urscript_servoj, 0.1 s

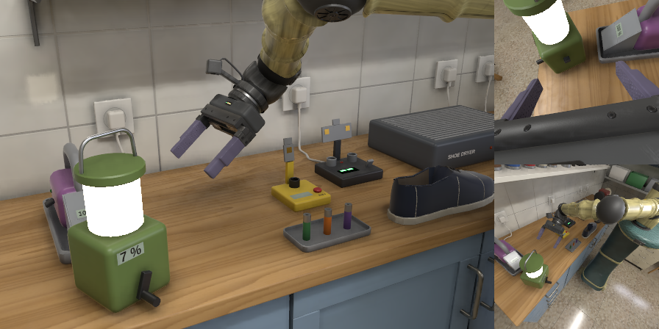R joints 21 83 -61 97 -53 -94 -132, 502 -413 165, 78 10 -62, 12 -99 -1, 110. Torso joints 871. Camera 782 347 460, -42 -84 -36, -89 45 -1
servoj([0.3733, 1.4454, -1.0693, 1.6864, -0.9218, -1.6396, -2.2987])
rq_move(0)
set_torso([0.871])

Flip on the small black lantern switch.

halt
